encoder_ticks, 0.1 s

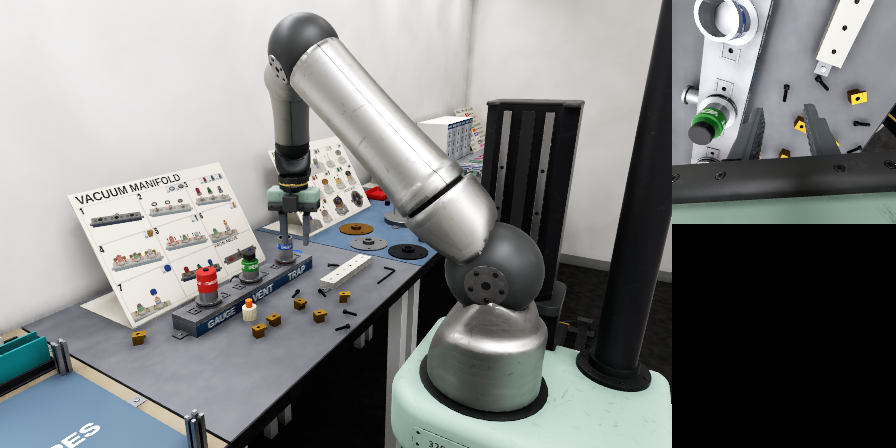R joints 85 43 -46 95 36 58 14, -202 -491 133, 0 0 -100, -40 92 -1, 38. Torso joints 512. Base. Camera 582 109 494, -81 -50 -31, -53 85 -1
3011,2534,1524,3131,2454,2703,2202,38,512,0,0,2048

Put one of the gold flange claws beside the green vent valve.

2908,2484,1448,3268,2480,2660,2404,33,512,0,0,2048
